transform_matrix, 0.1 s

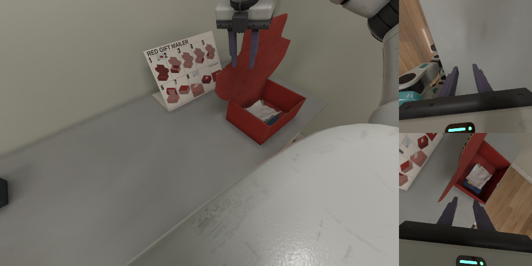R 454 -448 337, 3 -29 -96, -87 -48 12, 43. L 319 321 163, 1 -18 -98, 100 6 0, 40. Base. Head -36 50. Camera 132 -45 582, 52 -38 -76, -59 -81 0
right matrix: 0.495 -0.868 0.034 0.454 -0.826 -0.482 -0.293 -0.448 0.271 0.117 -0.955 0.337; gripper: 0.043
left matrix: -0.055 0.998 0.012 0.319 0.983 0.056 -0.176 0.321 -0.177 0.002 -0.984 0.163; gripper: 0.040
base: 0.000 0.000 0.000
head: -0.627 0.871

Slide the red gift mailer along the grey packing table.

right matrix: 0.365 -0.931 0.025 0.468 -0.875 -0.352 -0.333 -0.432 0.319 0.099 -0.942 0.343
left matrix: -0.055 0.998 0.012 0.319 0.983 0.056 -0.177 0.321 -0.177 0.002 -0.984 0.163
